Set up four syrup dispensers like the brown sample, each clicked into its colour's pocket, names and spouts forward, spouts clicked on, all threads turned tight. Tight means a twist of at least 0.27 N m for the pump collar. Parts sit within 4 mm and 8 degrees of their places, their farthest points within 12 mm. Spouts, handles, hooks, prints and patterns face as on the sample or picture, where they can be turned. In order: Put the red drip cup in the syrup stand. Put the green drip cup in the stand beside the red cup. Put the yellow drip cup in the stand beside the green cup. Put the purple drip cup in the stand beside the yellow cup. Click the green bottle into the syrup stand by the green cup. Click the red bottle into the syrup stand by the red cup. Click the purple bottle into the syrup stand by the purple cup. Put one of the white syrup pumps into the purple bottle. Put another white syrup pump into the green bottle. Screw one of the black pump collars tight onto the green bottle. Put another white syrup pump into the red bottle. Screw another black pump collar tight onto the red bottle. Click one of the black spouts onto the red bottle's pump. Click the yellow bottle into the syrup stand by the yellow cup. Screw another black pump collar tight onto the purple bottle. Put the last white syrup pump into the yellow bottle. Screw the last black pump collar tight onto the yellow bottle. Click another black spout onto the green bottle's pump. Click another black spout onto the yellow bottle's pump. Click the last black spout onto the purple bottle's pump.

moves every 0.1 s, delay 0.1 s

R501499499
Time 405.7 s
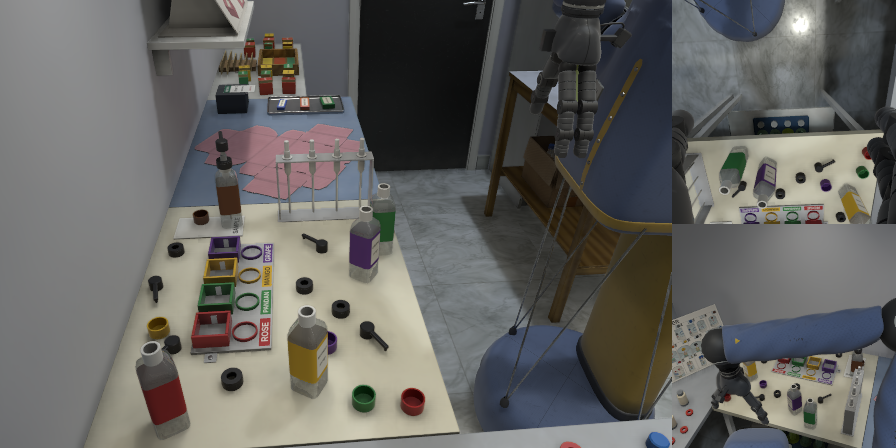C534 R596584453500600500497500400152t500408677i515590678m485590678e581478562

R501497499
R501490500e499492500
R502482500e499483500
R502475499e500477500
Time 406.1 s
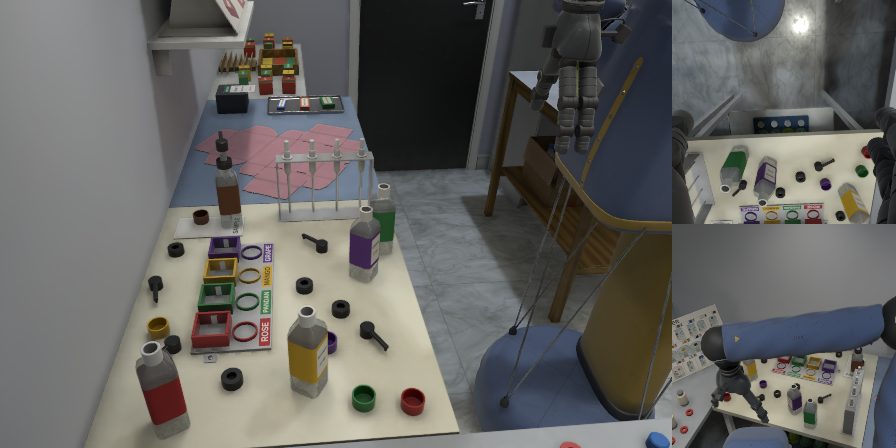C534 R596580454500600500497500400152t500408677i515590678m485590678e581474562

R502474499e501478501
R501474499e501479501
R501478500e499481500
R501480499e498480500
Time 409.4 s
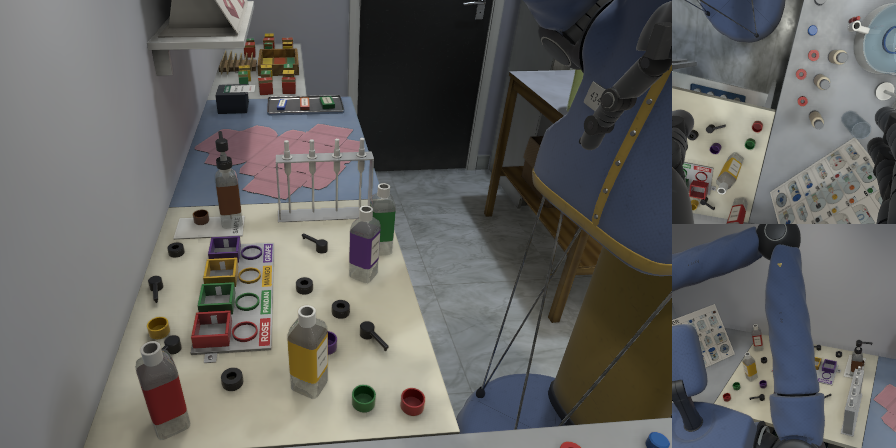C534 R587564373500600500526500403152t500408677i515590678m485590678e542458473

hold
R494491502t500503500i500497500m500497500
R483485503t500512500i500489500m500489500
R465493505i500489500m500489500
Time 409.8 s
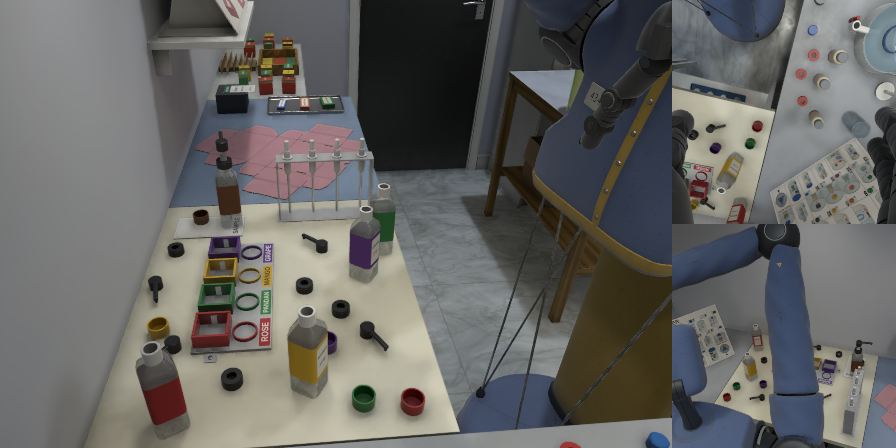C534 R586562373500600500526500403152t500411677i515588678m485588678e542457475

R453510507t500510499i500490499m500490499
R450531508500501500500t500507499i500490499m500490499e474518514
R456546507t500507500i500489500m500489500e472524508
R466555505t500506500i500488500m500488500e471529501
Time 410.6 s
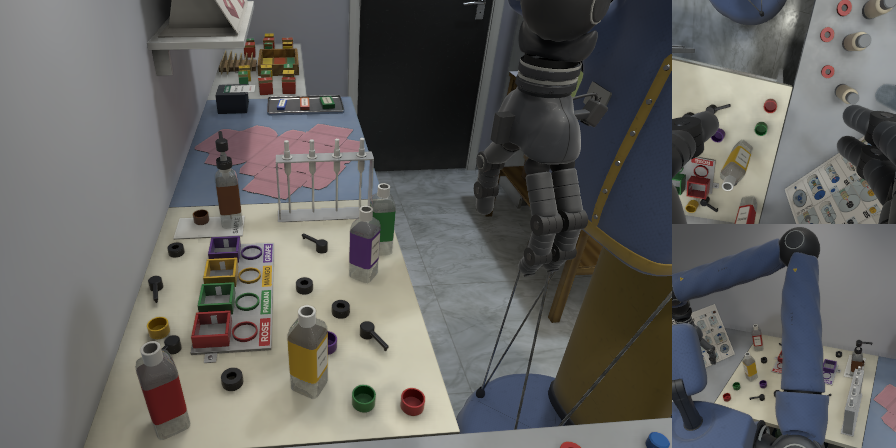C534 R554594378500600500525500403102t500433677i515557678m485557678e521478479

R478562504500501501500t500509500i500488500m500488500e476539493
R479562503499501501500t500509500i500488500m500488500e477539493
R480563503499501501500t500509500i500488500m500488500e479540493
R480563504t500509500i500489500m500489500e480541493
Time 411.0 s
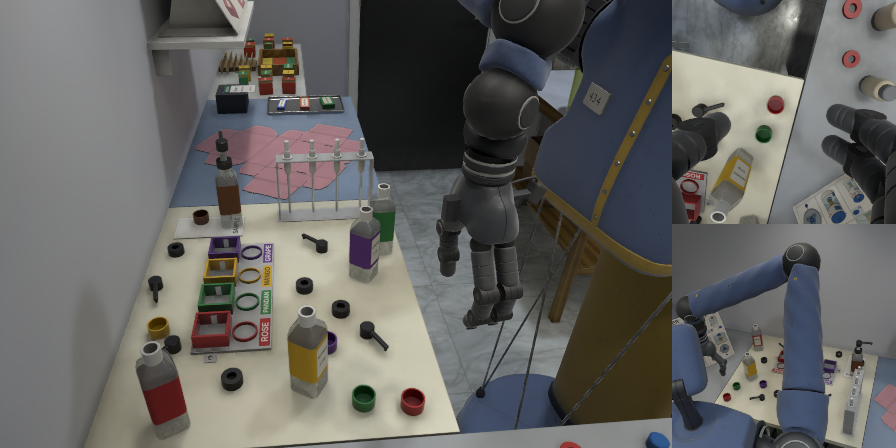C534 R544621380500600499524499403076t500444677i515543678m485543678e512494476

R480562503t500511500i500495500m500495500e481542494
R481562503t500512500i500496500m500496500e483543493
R483558502499501501500t500512500e485541494
R489547502t500502500i500497500m500497500e489534494
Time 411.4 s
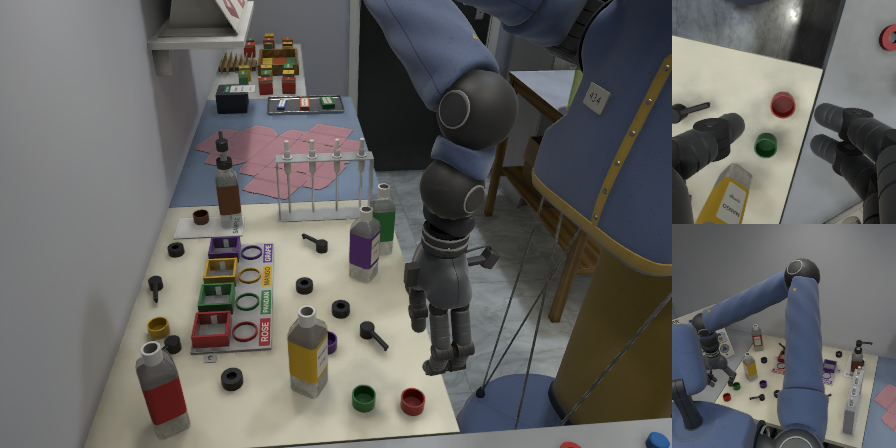C534 R535647382500600499523499403055t500458677i515535678m485535678e505511473

R495533500t500511498i500489498m500489498e493524495
R499517500t500503500i500499500m500499500
R501505499t500512498i500494499m500494499
Rt500500501i500505501m500505501
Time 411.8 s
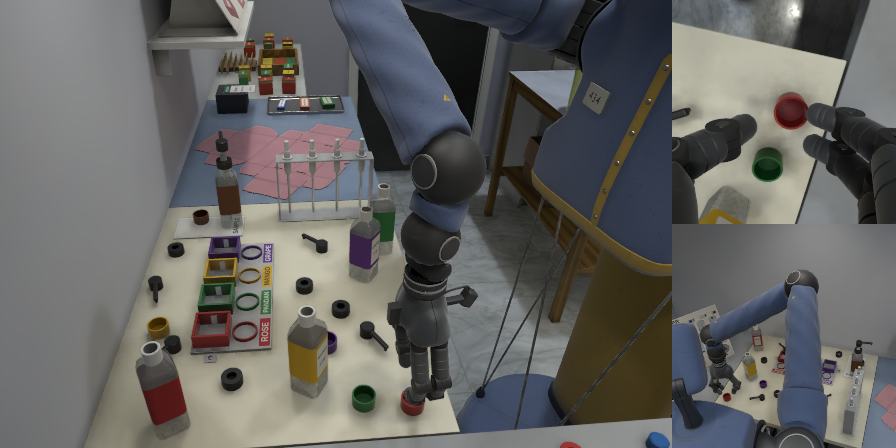C534 R533659382500600499523499403041t500466676i515529677m485529677e503517472

hold
Rt500496501
hold
R502498499
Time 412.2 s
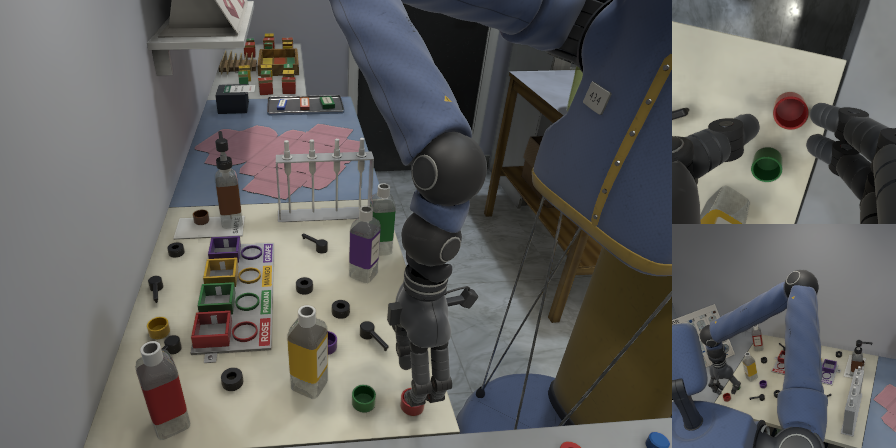C534 R533659382500600498523498403045t500466677i515533678m485533678e503517472

hold
R502498499
hold
R501499499
hold
R502505498
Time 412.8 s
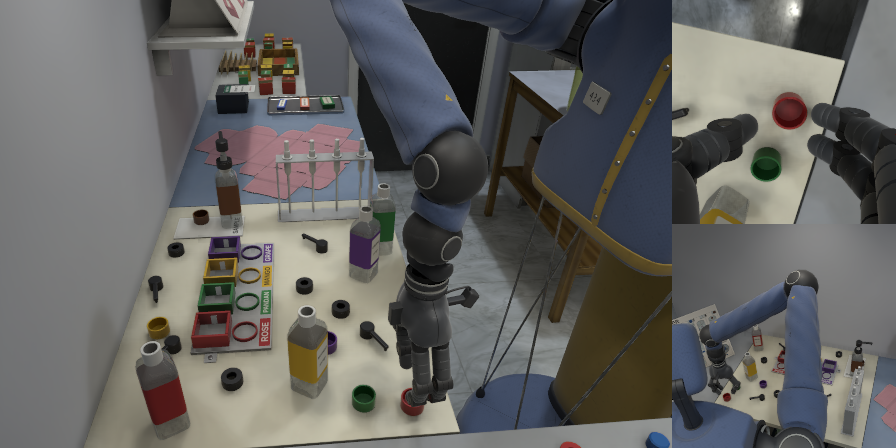C534 R533659382500600498523498403045t500465677i515533678m485533678e503517472

R503514497
R503521497
R502523498
R501517499e499513494
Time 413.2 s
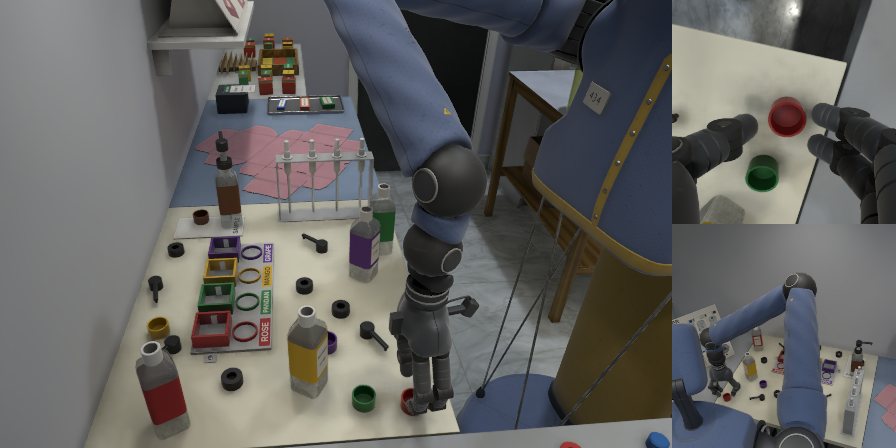C534 R533666381500600498523499403045t500465677i515533678m485533678e502523469

R502508500500499500500
hold
R502499500500500500500
hold
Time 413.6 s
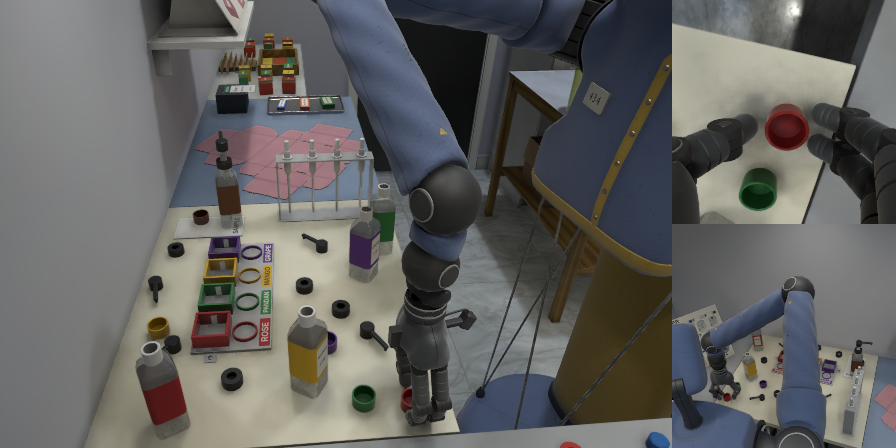C534 R534669381500600498523498403045t500465677i515533678m485533678e502524468

R500499500t500509500i500491500m500491500
Rt500512500i500488500m500488500
R500499500t500511500i500488500m500488500
Rt500502499i500498499m500498499
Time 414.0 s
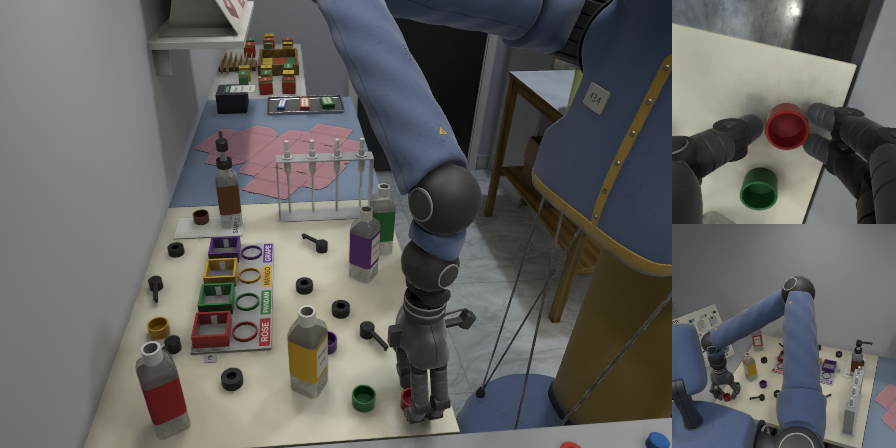C534 R533669381500600498523498403030t500473677i515525679m485526679e502524468

Rt500505497i500498498m500497498
Rt500508496i500496497m500495497
R500494500m500495498
R500484500i500494499m500493498
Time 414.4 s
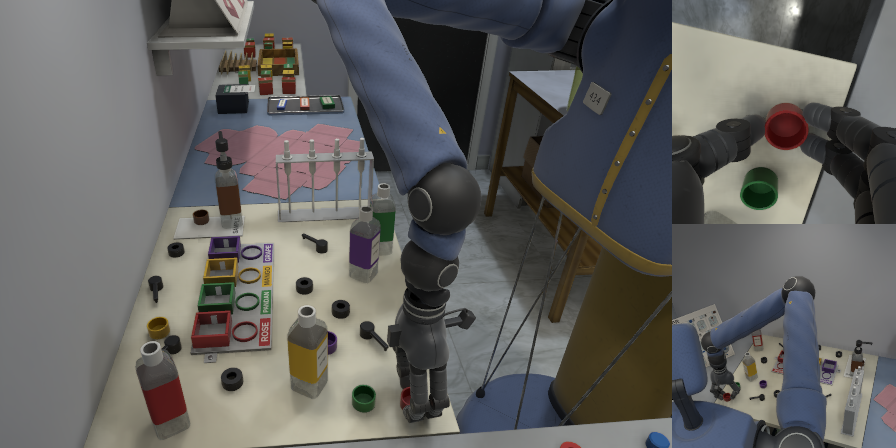C534 R533669381500600498523498403030t500474676i515525677m485526678e502524469

R495470503t500507498
R487456507e502470520
R476447512e502463529
R469445516e502464535
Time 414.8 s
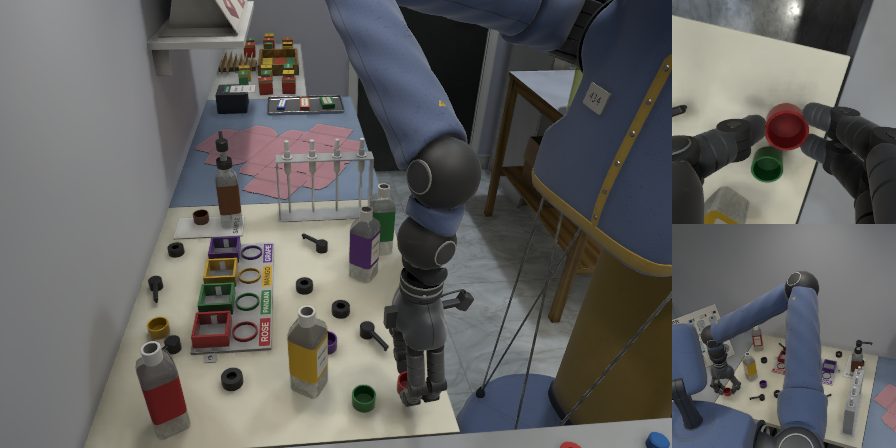C534 R529655383500600498523498403029t500474676i515525678m485526678e503512477

R462446520e501466540
R458450523e502470540
R455454524e503473538
R453458525e504477536
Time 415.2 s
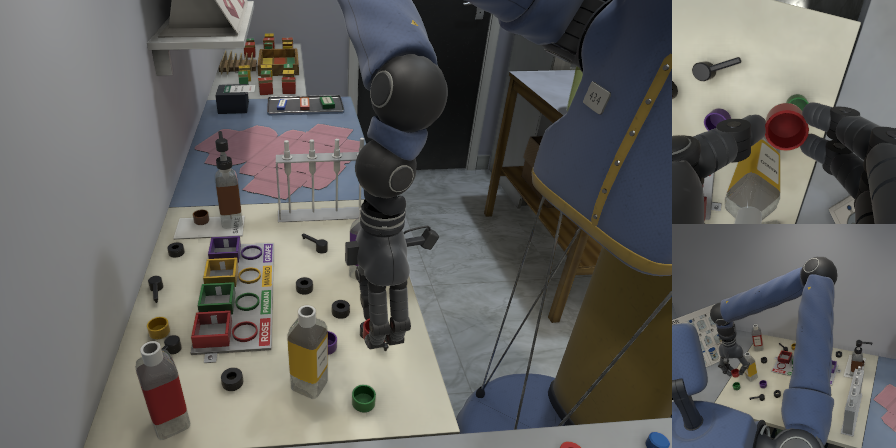C534 R513634392500600498523498403029t500474676i515525678m485526678e504498494

R449466527e503483534
R446481529e499493530
R444501530e494505524
R448523528e489518517
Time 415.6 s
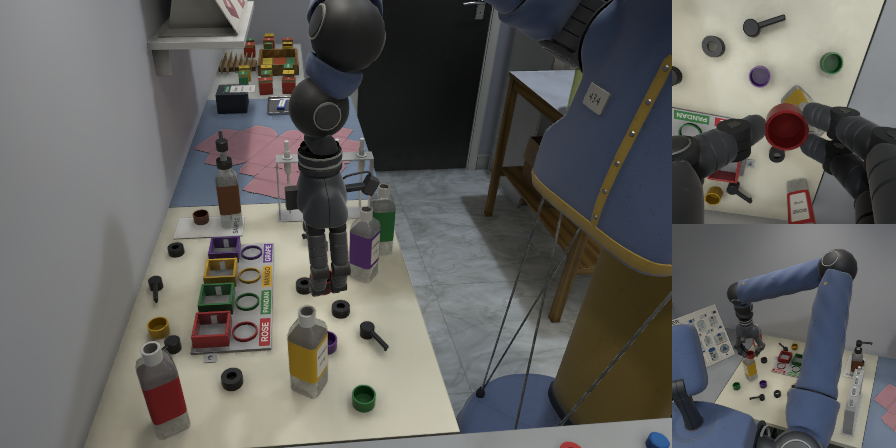C534 R491623404500600498523498403029t500474676i515525678m485526678e504494508

R453540525e486528510
R459549522e484534506
R463551520e485535504
R465552520e485537503
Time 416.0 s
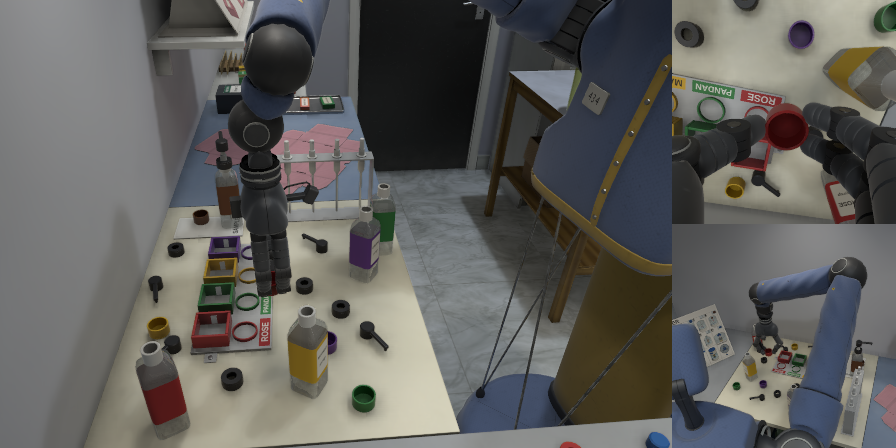C534 R471640415501600499523498403029t500474676i515525678m485526678e499506511

R471547517e485540505
R481539511e485544507
R492525505
R499511501
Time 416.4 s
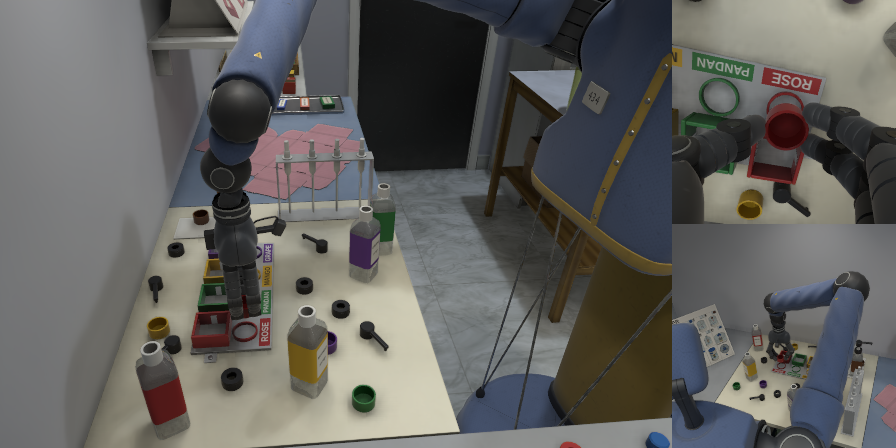C534 R460658421501600498523498403029t500474676i515525678m485526678e493521514

hold
hold
hold
R501504497
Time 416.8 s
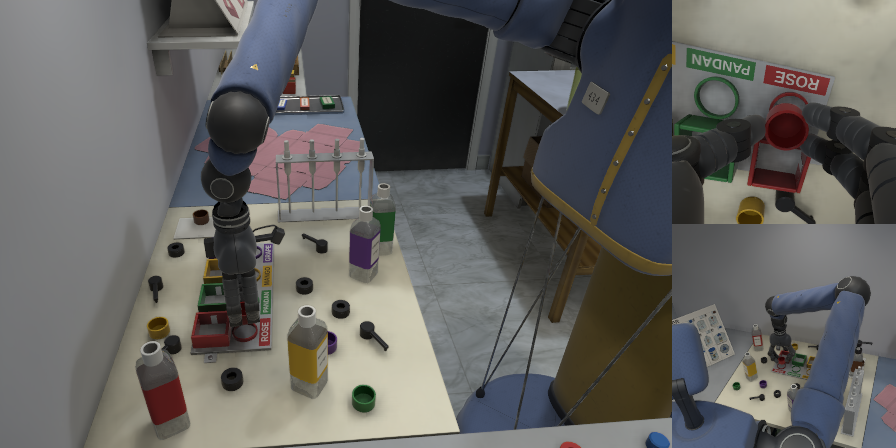C534 R460659421500600498523498403029t500474676i515525678m485526678e493521514

R501510496
R501513496
R501512497500500500500
R502511498
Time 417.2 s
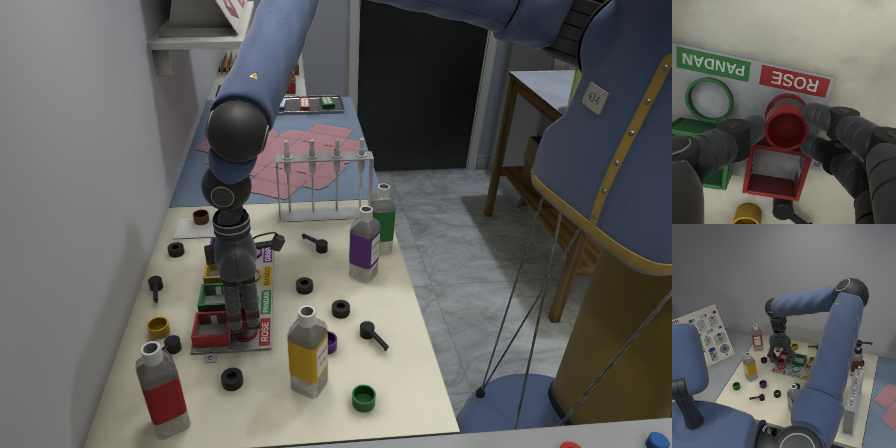C534 R460664420500600499523498403029t500474676i515525678m485526678e492525512

R502510499
hold
hold
R501499499
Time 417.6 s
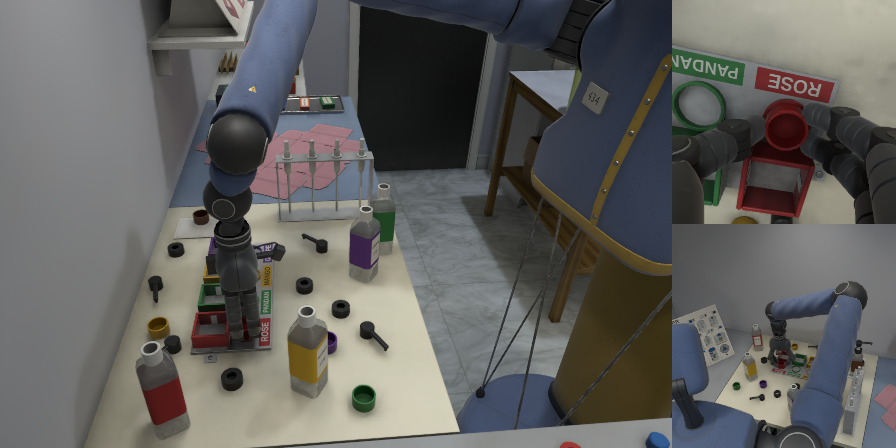C534 R460667420501600498523498403029t500474676i515525678m485526678e492527512

hold
Rt500505499i500496499m500495499
Rt500502500i500499500m500498500
Rt500499500i500501500m500501500
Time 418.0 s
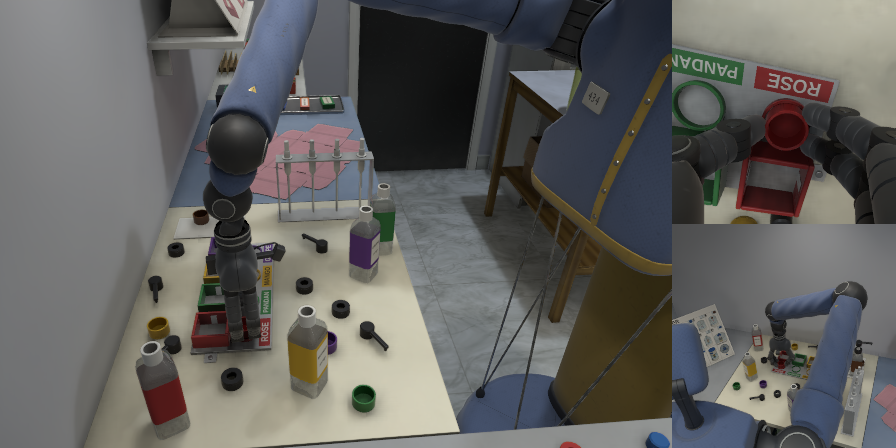C534 R460667420501600498523498403030t500473676i515525678m485526678e492527512

R501498500t500498500i500502500m500502500
R501496500t500497500i500504500m500504500
R501489499t500496500i500505500m500504500
R502480499t500496500i500506500m500505500
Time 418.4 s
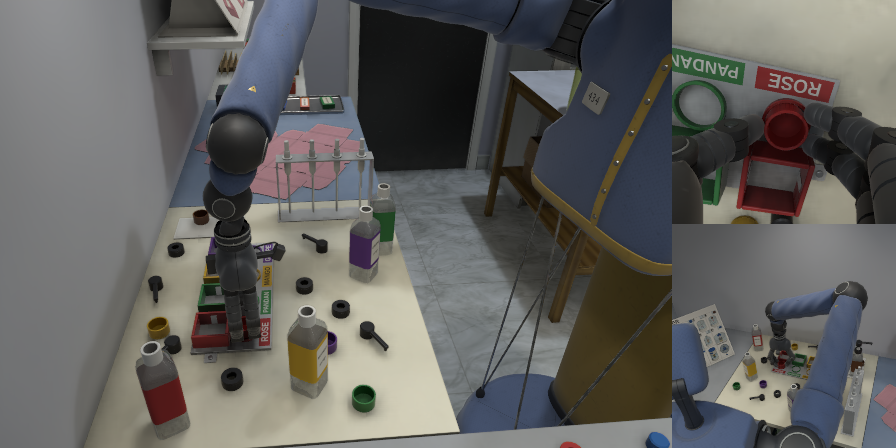C534 R460667420501600498523498403036t500470676i515528678m485529678e492527512

R504469497t500496500m500503500e504484501
R508461495e506477500
R515452489e508473498
R523446484e510469496
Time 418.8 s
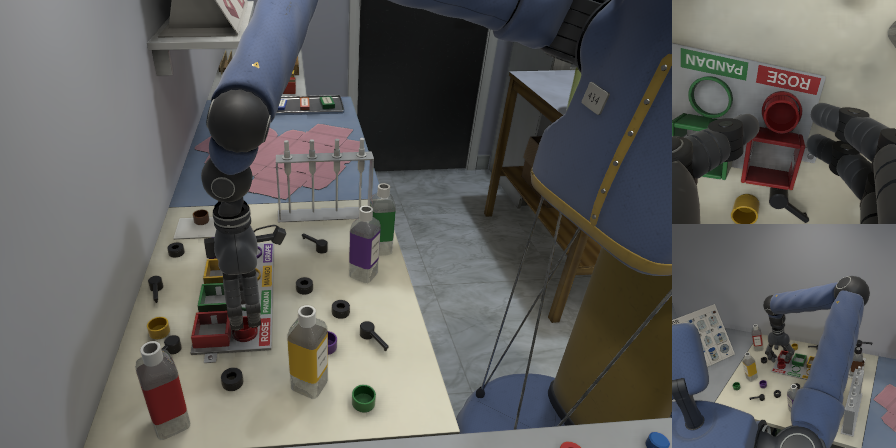C534 R462653419500600498523498403044t500466677i515533678m485532678e495516513

R529444479e512468493
R531446477e512470490
R537451473e512474486
R542459470e511478482
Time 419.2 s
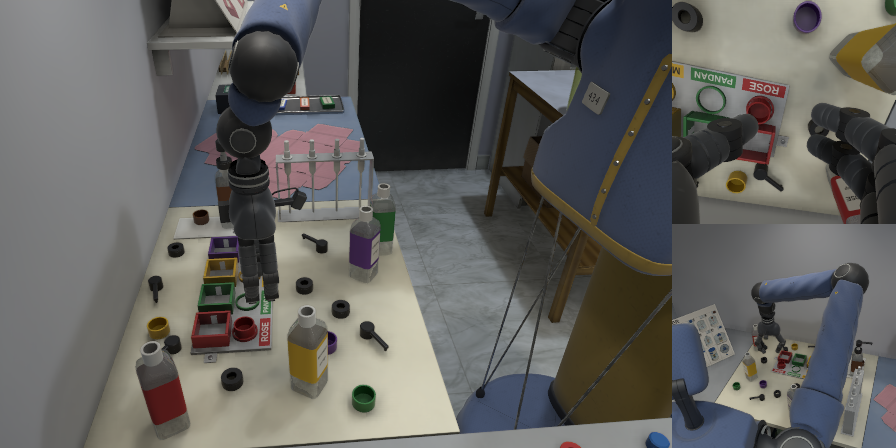C534 R473631410500600498523498403045t500466677i515533678m485532678e500502510

R547473467e509487476
R550486464e507494471
R551506464e502506467
R547522466e498516466
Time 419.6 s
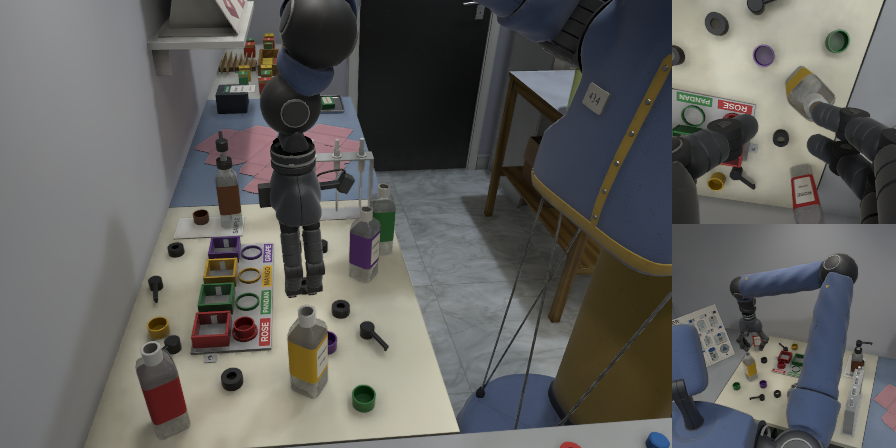C534 R493622396500600499523499403045t500466677i515533678m485532678e503499498

R539539472e495526467
R533550478e493534469
R526554483e492538473
R522552486e493538476
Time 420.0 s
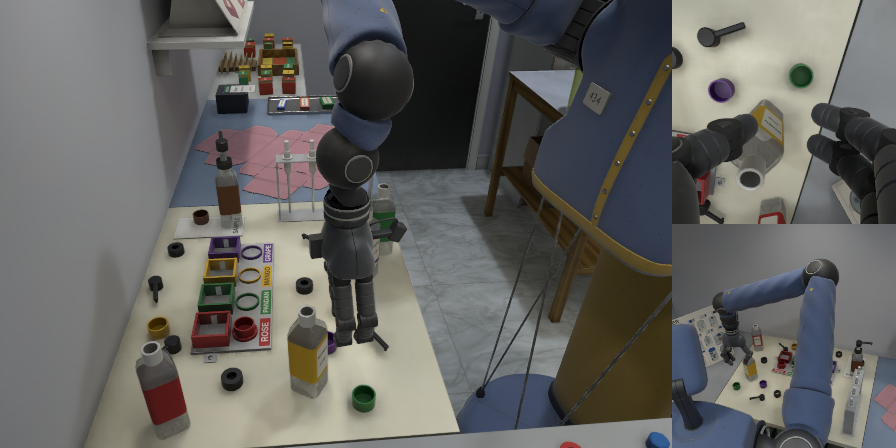C534 R508639385500600499523499403045t500466677i515533678m485533678e501510485

R516544490e494533481
R508531495e496524488
R504516498
R502505499
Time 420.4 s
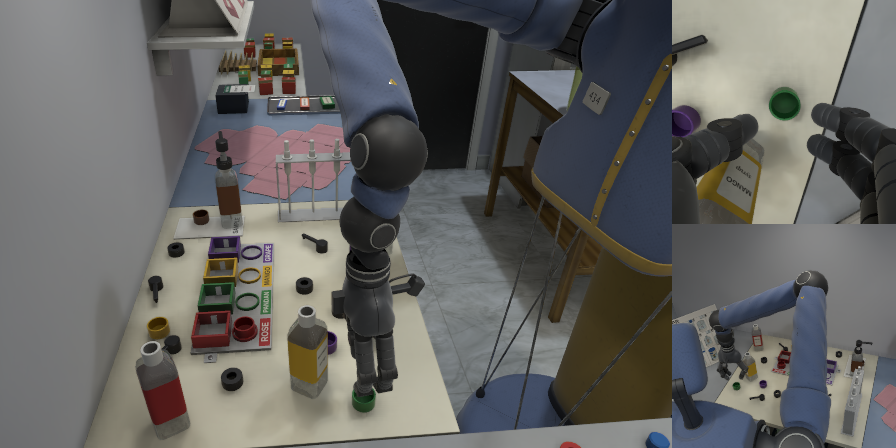C534 R513656382500600499523499403045t500466677i515533678m485533678e500520479

hold
hold
R501512501
R502525502
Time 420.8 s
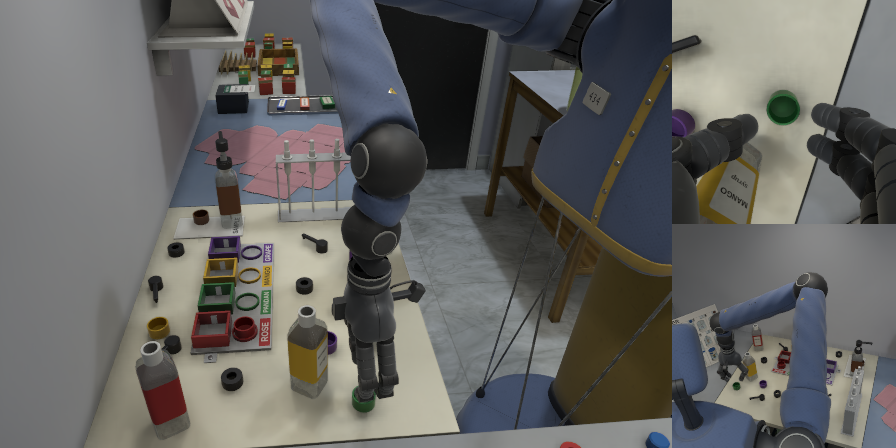C534 R513657381500600498523498403045t500466677i515533678m485533678e499521479

R502531502
R501526501
R501515500
hold
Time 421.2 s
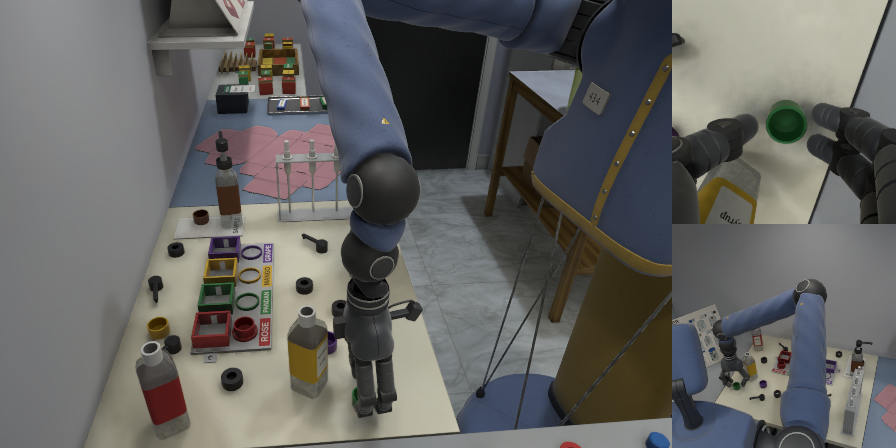C534 R514669382501600499523499403045t500466677i515533678m485533678e498530477

R501499499500500501500
hold
Rt500504500i500496500m500496500
Rt500512500i500488500m500488500
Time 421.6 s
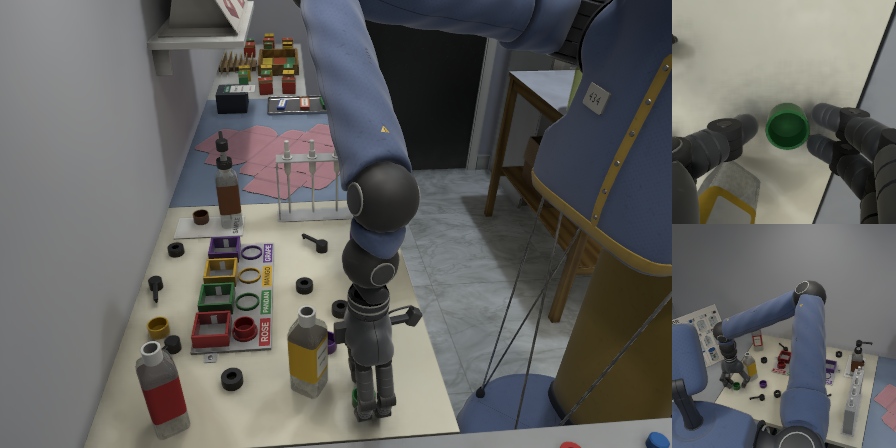C534 R514669382500600499523499403045t500466677i515533678m485532678e498530477

Rt500512500i500488500m500488500
Rt500502500i500498500m500498500
Rt500503498i500498498m500498498
Rt500507497i500496498m500496498
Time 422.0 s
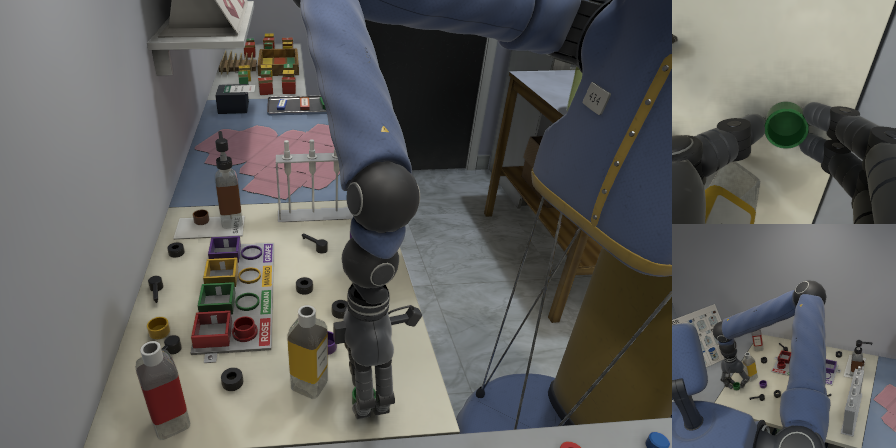C534 R513669382500600499523499403032t500472677i515526678m485526678e498530477

R501497500i500495498m500495498e501498499
R501489500t500508498i500494499m500494499e502492500
R501479500t500507498e502487503
R499464501e502480509
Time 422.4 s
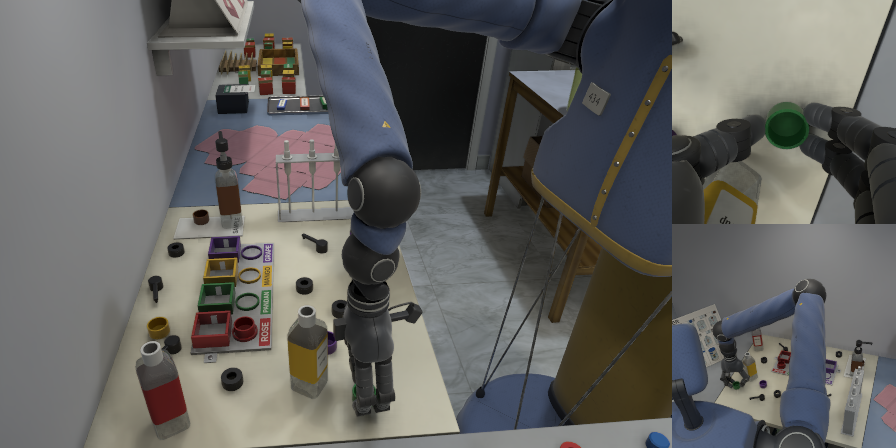C534 R513665382500600499523499403030t500474676i515526678m485526678e498526478

R496451504i500494498m500494498e504470514
R493441507e506463519
R492437509e507461522
R488436512e508462525
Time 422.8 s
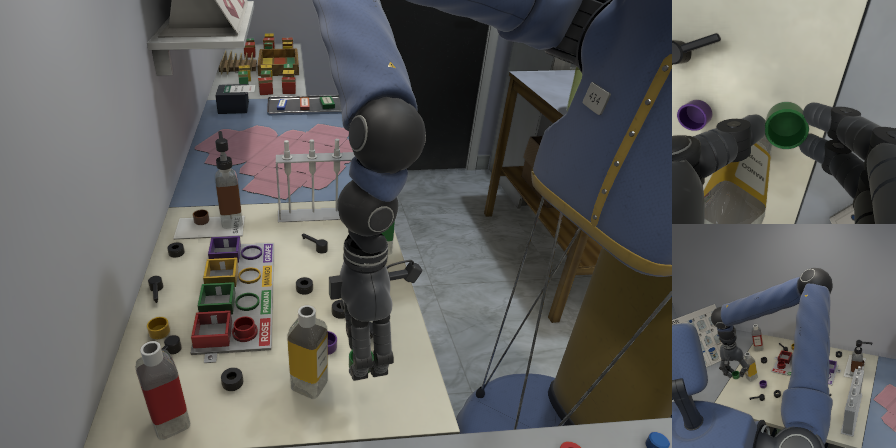C534 R511643385499600498523498403030t500473676i515526678m485525678e501511486

R484439517e508464528
R475451526e505472535
R466465536e501481540
R460485543e496494543
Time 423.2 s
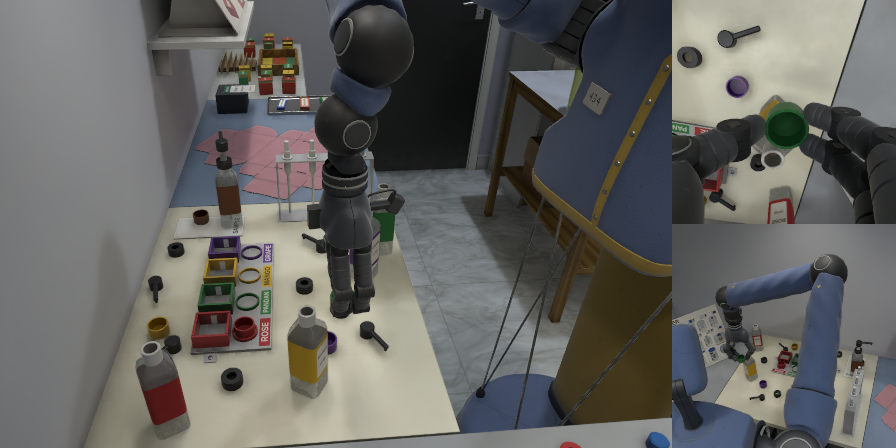C534 R500622396499600498523498403030t500473676i515526678m485525678e503498501

R458502545e494502541
R457515546e492510537
R459520543e492514534
R461526542e491518531
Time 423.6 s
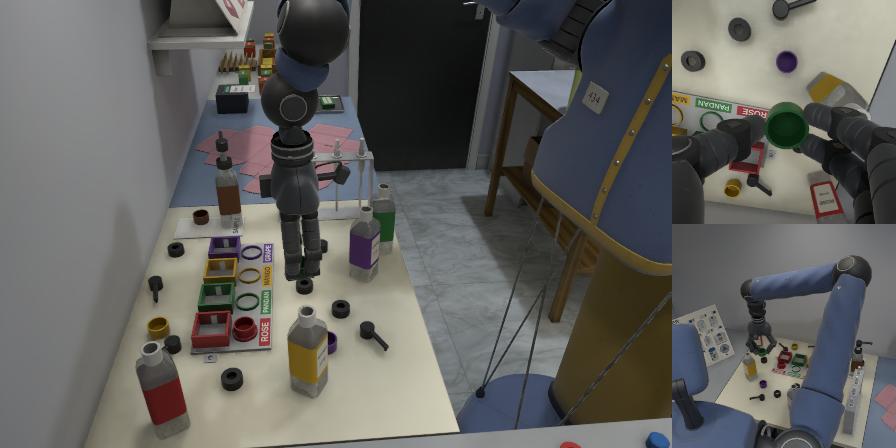C534 R482626416500600498523498403030t500473676i515526678m485525678e501501518

R463531541e491521528
R464536539e491524525
R468540535e491527520
R470544533e490530516
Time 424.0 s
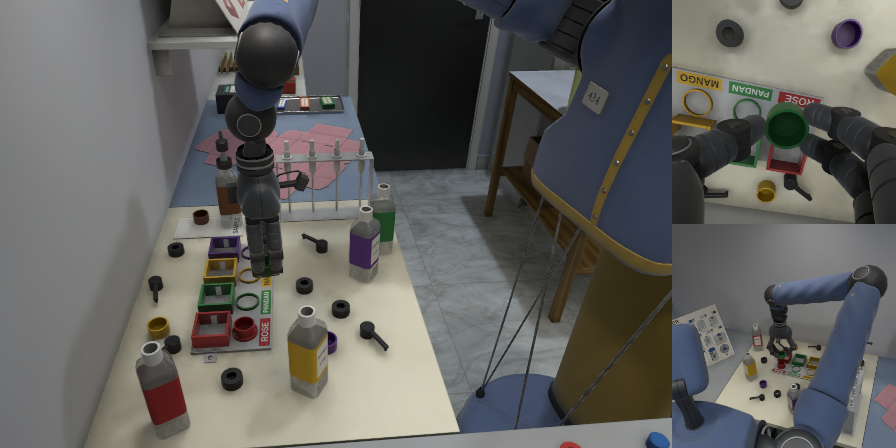C534 R467642432501600498523498403030t500473676i515526678m485525678e497510529

R475543529e491528513
R483537519e492526507
R491528511e494521503
R497513504e497511500
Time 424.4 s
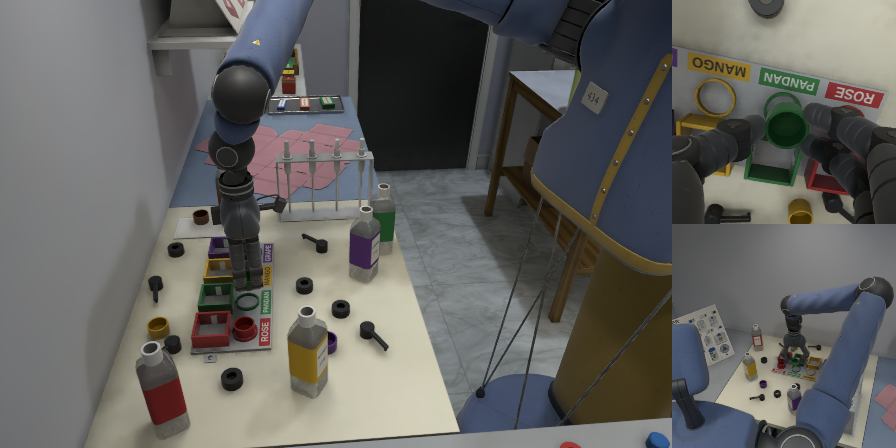C534 R458658441501600499523498403030t500473676i515526678m485525678e494520532

R501504501
hold
hold
R500504498
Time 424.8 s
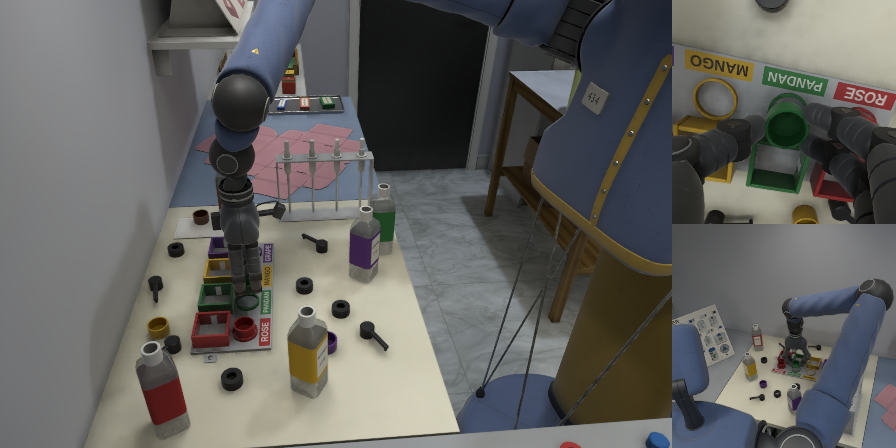C534 R458659442500600499523499403030t500473676i515526678m485525678e494520532

R499510496500500499500
R499513496
R500513498e495520501
R501512499e495522506
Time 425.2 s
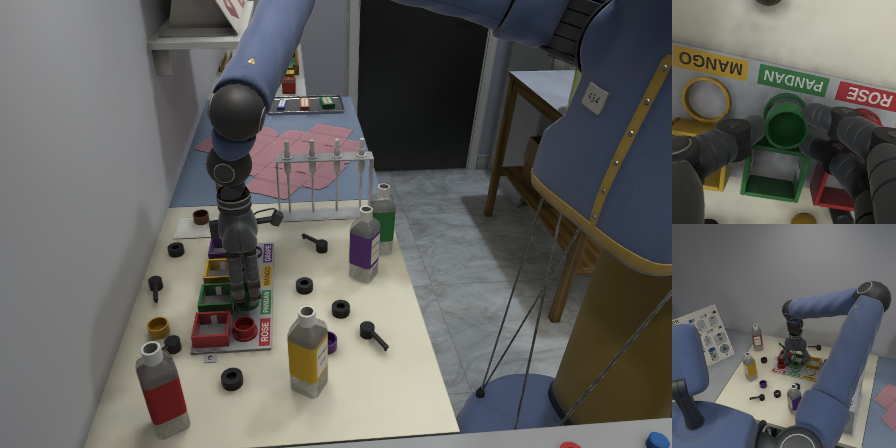C534 R458665441501600499523498403030t500473676i515526678m485525678e493525531

R502510500e495522504
hold
R501501499
hold
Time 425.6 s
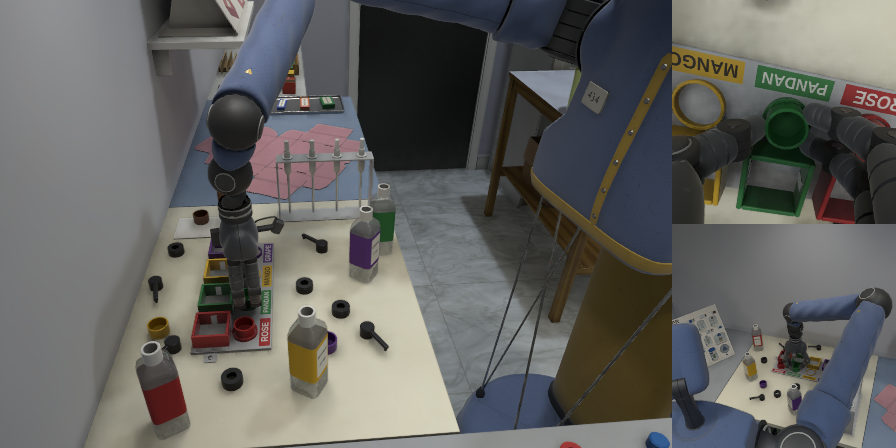C534 R458667441501600498523498403030t500473676i515526678m485525678e492530532

hold
R502499500t500505498i500496499m500496499
Rt500502500i500499500m500499500
R501498500t500499500i500501500m500501500
R501496499t500498500i500502500m500502500
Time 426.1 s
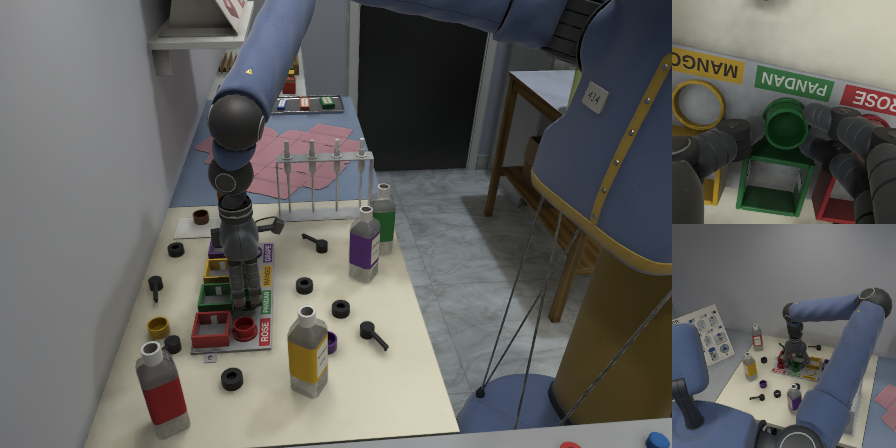C534 R458667441501600498523498403031t500473676i515526678m485526678e492530533

R501489499t500497500i500503500m500503500
R501479499t500496500i500504500m500504500
R498466498500502500500t500495500i500505500m500505500
R493457495500505501500m500504500e505479499
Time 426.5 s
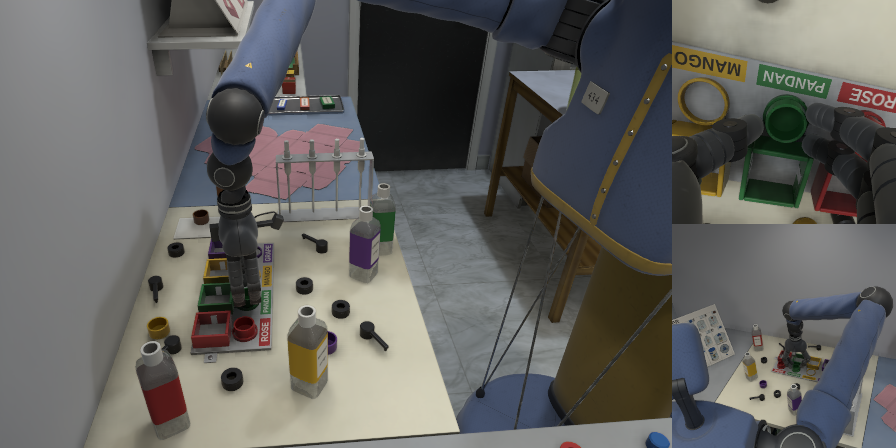C534 R458662441501600498523498403039t500469677i515530678m485529678e493526534

R477456487501513502500e504481485
R460461478501520503500e501489470
R447477472501526503500m500501500e497504456
R441491470501528504500e495516449
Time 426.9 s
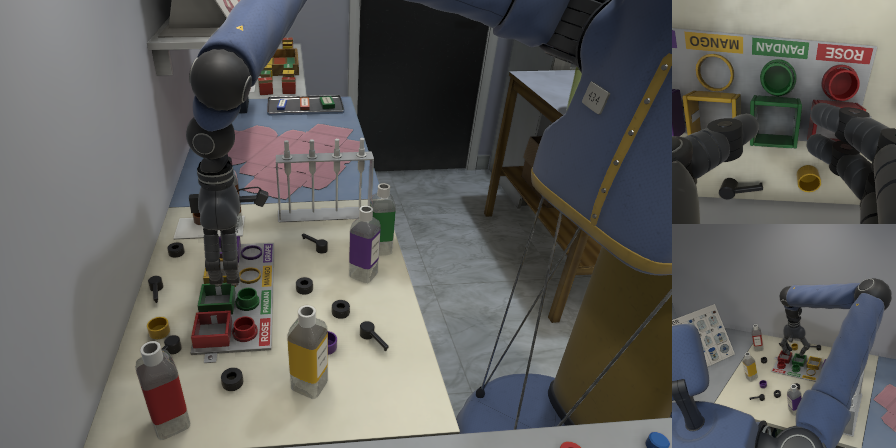C534 R445645435498600499501499400044t500466677i515533678m485532678e494520524

R443510472501527504500e494529445
R449522475501524505500e495536447
R465528483500518504500e496535460
R482525490500510504500
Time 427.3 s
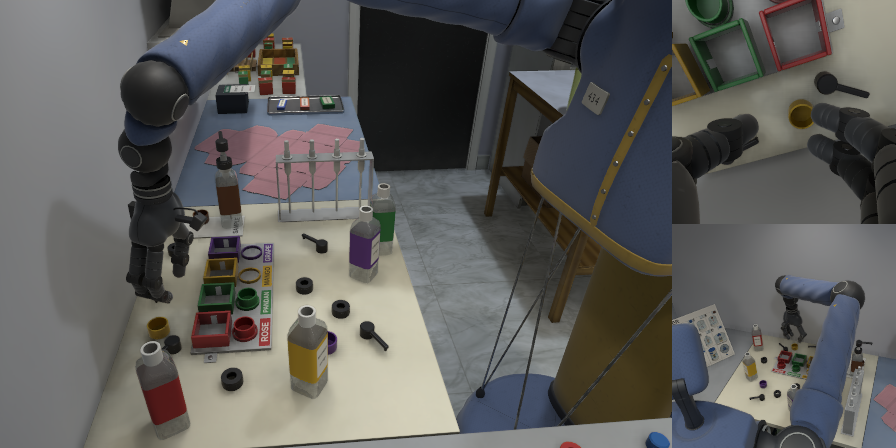C534 R422651424495600502465500406045t500466677i515533678m485533678e492532504

R493515497500504503500
R500505499500501502500
hold
hold
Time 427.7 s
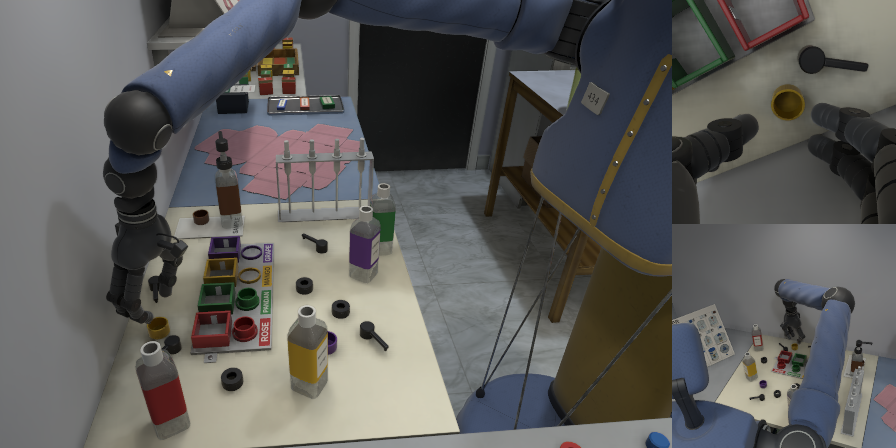C534 R419656422492600502459499409045t500466677i515533678m485533678e491535502

R501512498
R502525497
R503532497
R502526498
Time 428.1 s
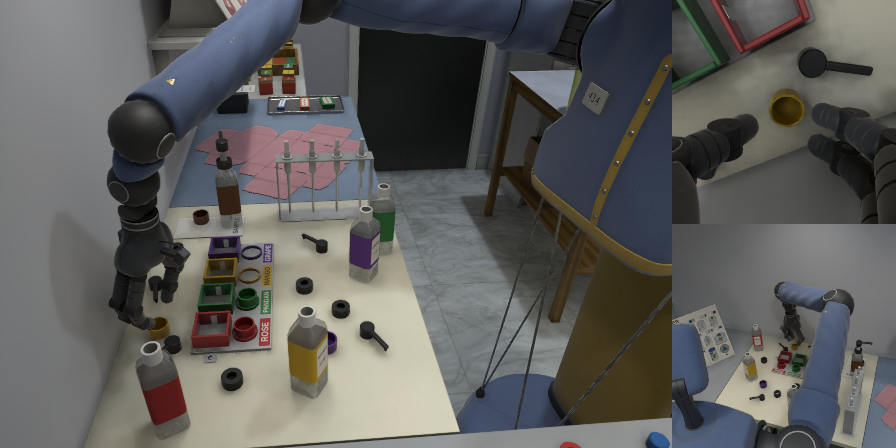C534 R419664422492600502459499409045t500466677i515533678m485533678e491541500

R501514500
R501504501
hold
hold
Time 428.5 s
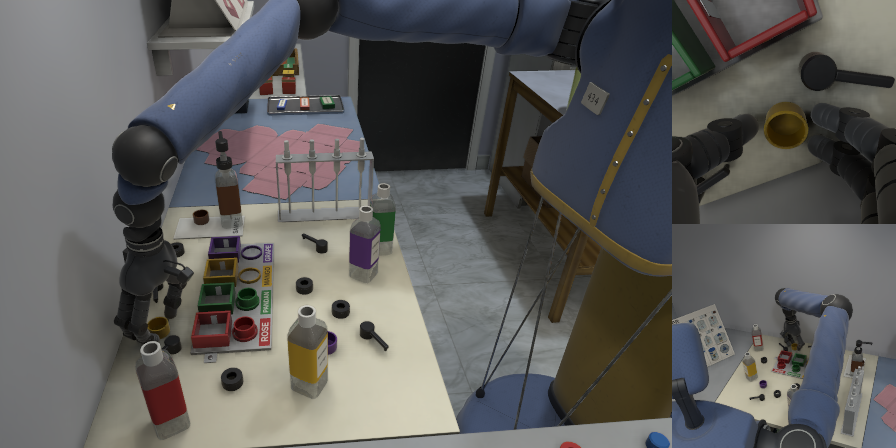C534 R419669422492600502459499409045t500466677i515533678m485533678e490544500

R502498499t500504500i500496500m500496500
Rt500512500i500488500m500488500
Rt500512500i500488500m500488500
Rt500502500i500498500m500498500
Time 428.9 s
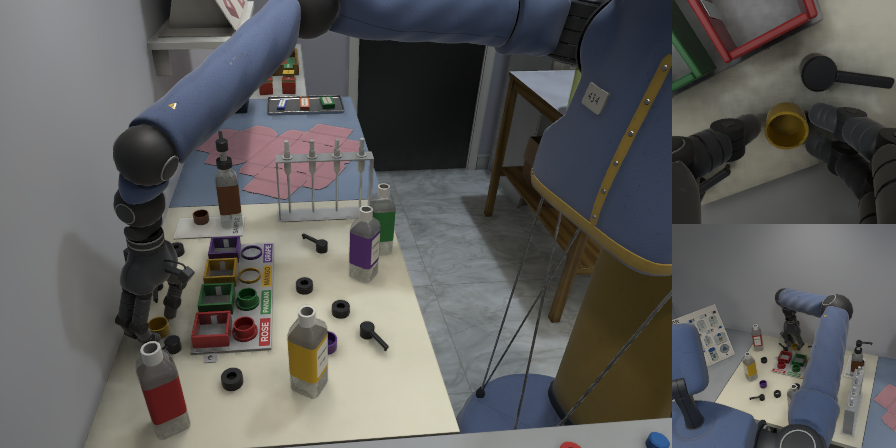C534 R419669422492600502459499409031t500473677i515526678m485527678e490544500

Rt500503498i500499498m500498498
R501497500t500507497i500496498m500495498
R502489501m500495498
R505478504t500507498i500494499m500494499e501487506
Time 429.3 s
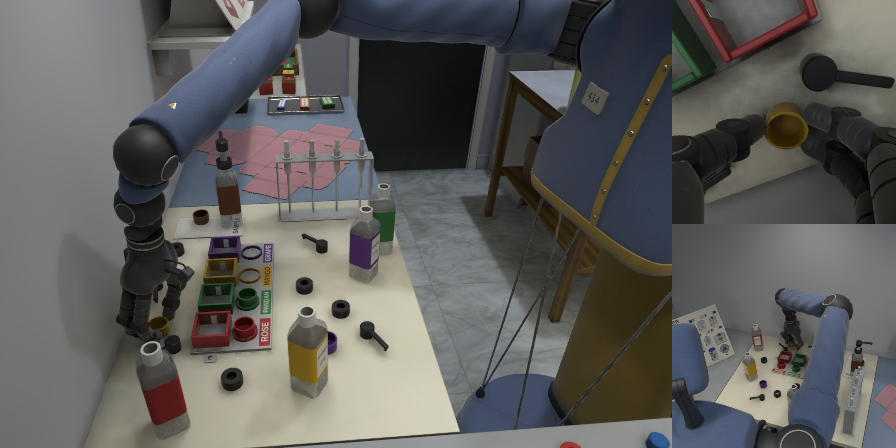C534 R419669422492600502459499409030t500473676i515526678m485526678e490543501

R515468514500494500500t500507498e501474522
R527463525500487500500
R536466537500481499500m500494498
R543473545500476499500
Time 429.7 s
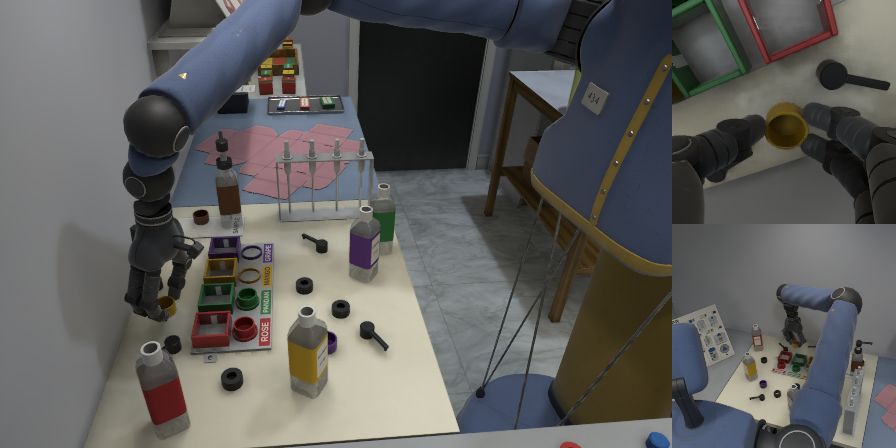C534 R426656429491600501470498404030t500473676i515525678m485526678e491529518

R547482548500473499500e509473564
R548490549500473499500e511478560
R547503547501476499500e510490555
R543515544501480499500e508502548
